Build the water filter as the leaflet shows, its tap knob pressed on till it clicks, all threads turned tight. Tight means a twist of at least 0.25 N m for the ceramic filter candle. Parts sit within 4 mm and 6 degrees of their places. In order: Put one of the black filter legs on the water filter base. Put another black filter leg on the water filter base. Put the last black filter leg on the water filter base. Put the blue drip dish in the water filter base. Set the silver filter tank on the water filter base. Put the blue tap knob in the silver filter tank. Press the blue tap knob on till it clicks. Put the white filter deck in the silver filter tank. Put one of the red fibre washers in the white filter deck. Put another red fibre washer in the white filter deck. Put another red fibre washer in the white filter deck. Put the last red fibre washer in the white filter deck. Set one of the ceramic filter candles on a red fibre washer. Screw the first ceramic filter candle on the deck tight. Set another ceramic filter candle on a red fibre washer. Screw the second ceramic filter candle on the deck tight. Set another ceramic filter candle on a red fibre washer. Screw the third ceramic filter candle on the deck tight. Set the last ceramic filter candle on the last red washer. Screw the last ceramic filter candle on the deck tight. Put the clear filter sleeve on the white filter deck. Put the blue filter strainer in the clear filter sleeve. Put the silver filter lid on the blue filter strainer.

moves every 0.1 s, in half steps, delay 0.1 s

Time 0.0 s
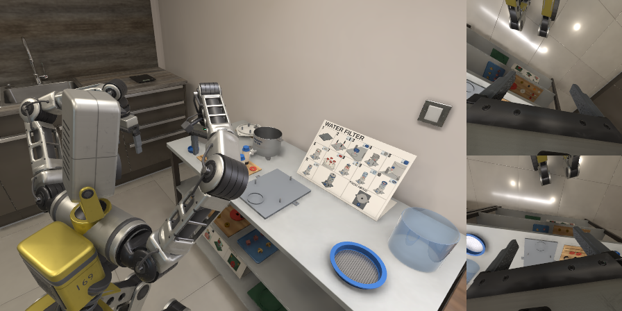C532 R485617429500600500414500551110e498584362 L406625459500600500414500551110e336591458

hold
R500496500 L500496500
R500488500e500488500 L500488500e500488500
R500478500e500476500 L500478500e500476500
R500468500e500466500 L500468500e500466500
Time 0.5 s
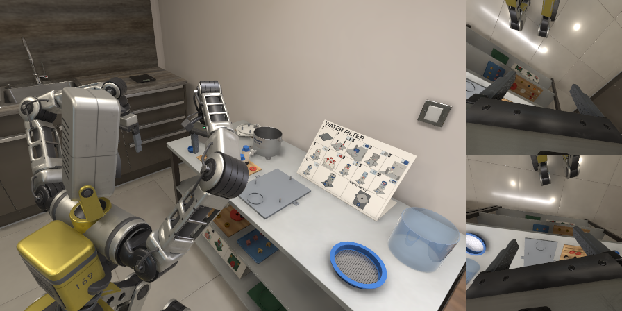C532 R485614429500600500414500551110e498583362 L406623459500600500414500551110e336590458

R500458500e499462502 L500458500e500460500
R500448500e498458503 L500448500e503458499
R500454500e499458502 L500454500e503458499
R500460500e500458500 L500460500e500458500
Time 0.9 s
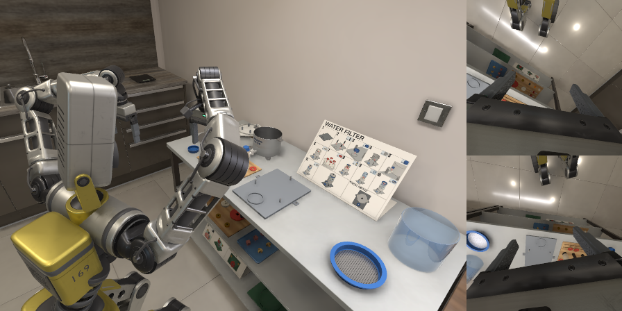C532 R485604429500600500414500551110e497575362 L406613459500600500414500551110e337581458

R500460500e500458500 L500460500e500458500
R500458500e500460500 L500458500e500460500
R500458500e500460500 L500458500e500460500
R500462500e500460500 L500462500e500460500
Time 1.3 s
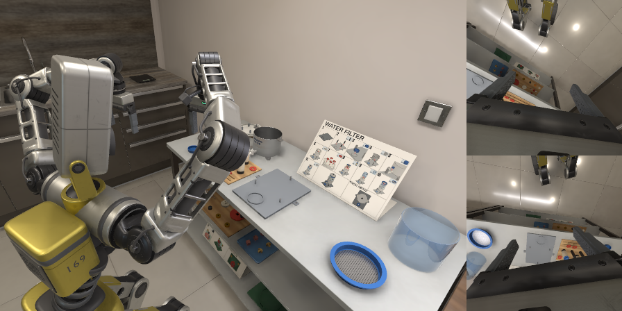C532 R485595429500600500414500551110e497566362 L406604459500600500414500551110e337572458

R500462500e500460500 L500462500e500460500
R500460500e500460500 L500460500e500460500
R500460500e500460500 L500460500e500460500
R500462500e500460500 L500460500e500460500
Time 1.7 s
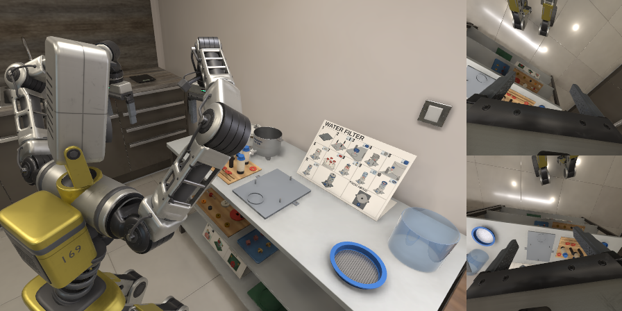C532 R485586429500600500414500551110e497557362 L406595459500600500414500551110e337563458

R500462500e500460500 L500462500e499460502
R500462500e501460498 L500462500e499460502
R500460500e500460500 L500460500e500460500
R500460500e500460500 L500460500e500460500
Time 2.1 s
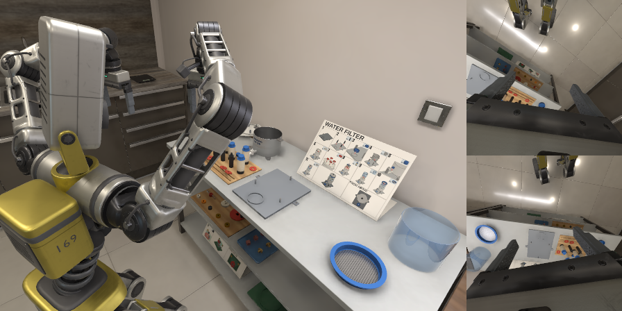C532 R485578429500600500414500551110e497548362 L406586459500600500414500551110e337554458

R500462500e500460500 L500462500e500460500
R500468500e504462497 L500470500e497462501
R500478500e504470497 L500480500e496470503
L500490500
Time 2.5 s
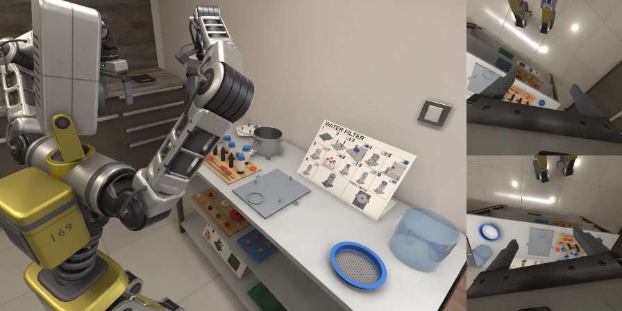C532 R485570429500600500414500551110e498539362 L406578459500600500414500551110e337545458

hold
hold
hold
hold
R500498500 B505500497
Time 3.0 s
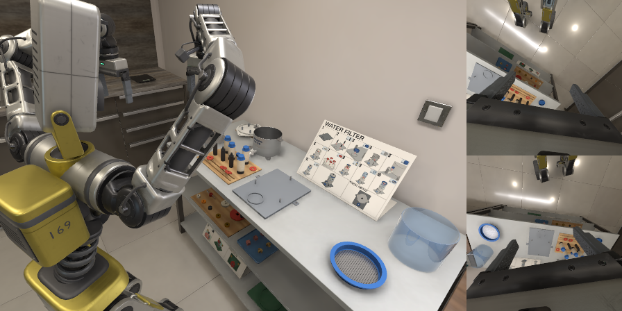C532 R485569429500600500414500551110e498537362 L406578459500600500414500551110e336544458

B516500491
B528500484
B540499477
R503502502 B550498471
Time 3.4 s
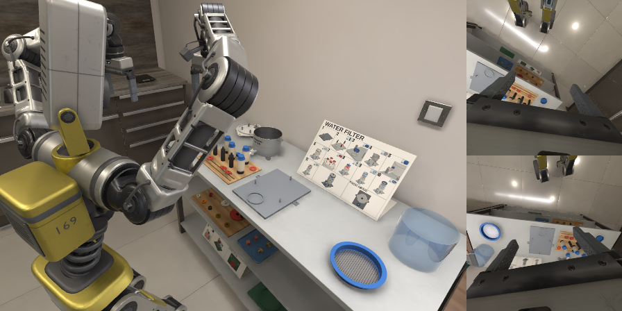C532 R488569431500600500415500553110e501537365 L409578462500600500415500552110e342544465

B556498467
B560498465
B561498465
B560498466
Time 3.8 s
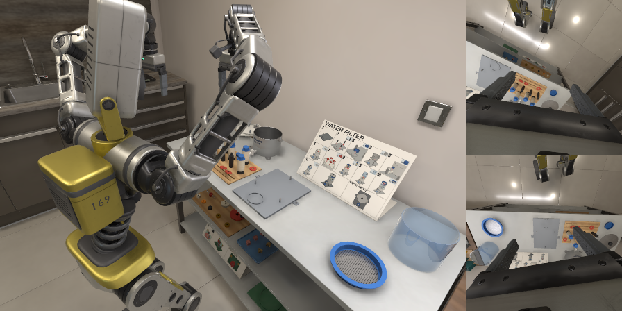C532 R509569444500600500421500561110e513537375 L433578483500600500421500561110e365544491

B556499468
B549499471
B539499477
B528499483
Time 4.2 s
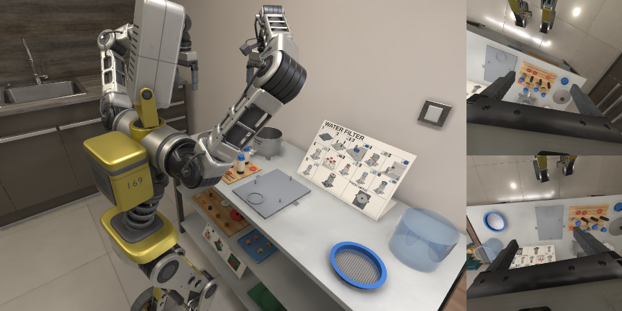C532 R527569453500600500427500568110e526537385 L456578499500600500427500568110e390544515

R497498498 B516500490
B505500494
B500500488
B500500472
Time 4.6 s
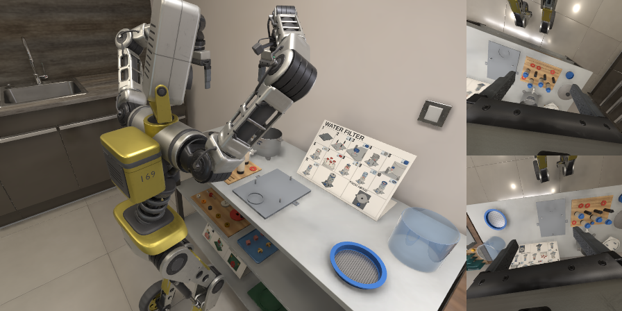C532 R536569456500600500430500572110e531537388 L467578505500600500430500571110e400544522

R502500497 B502500455
L504500500 B504500443
B505500437
B505500435
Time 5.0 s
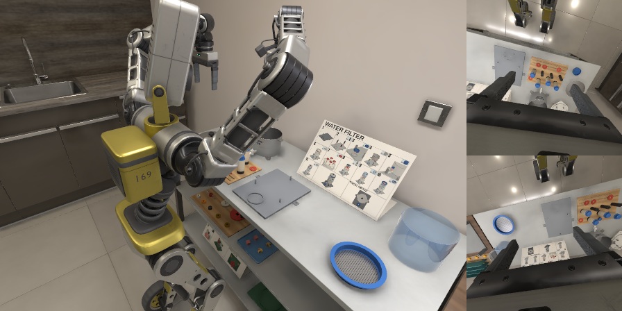C532 R540569444500600500440500580110e526537377 L478578502500600500440500580110e413544527

B504500438
B503500446
B502500459
B502500474
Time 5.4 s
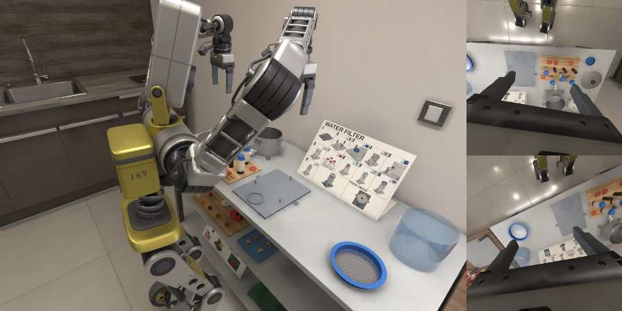C532 R543569428500600500454500589110e517537362 L492578495500600500454500589110e435544531

hold
R501500503 L499500502
hold
hold
